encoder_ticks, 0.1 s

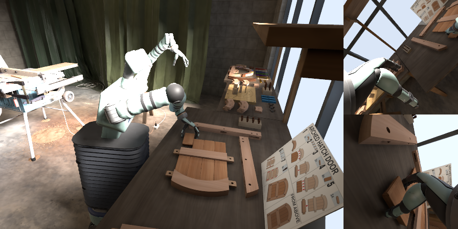R joints 128 32 -109 113 108 -107 140, 487 -64 14, -5 -43 -90, 99 -12 0, 72, tips 13 -3 104, 18 81 105, 3 82 105. L joints 120 116 -55 106 155 -116 50, 397 391 347, 0 0 -100, -96 29 0, 81, tips 13 10 103, 18 -89 104, 3 -90 105. Torso joints 130. Base. Camera 459 -1082 641, -7 90 -43, 100 9 1
3506,2414,811,3337,3277,828,3646,72,13,-3,104,18,81,105,3,82,105,3408,3369,1427,3253,3810,730,2618,81,13,10,103,18,-89,104,3,-90,105,130,0,0,2048

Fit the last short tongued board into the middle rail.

3507,2404,813,3327,3282,828,3645,71,13,-3,104,18,82,105,3,81,105,3408,3369,1427,3252,3810,731,2617,81,13,10,103,18,-89,104,3,-90,105,130,0,0,2048
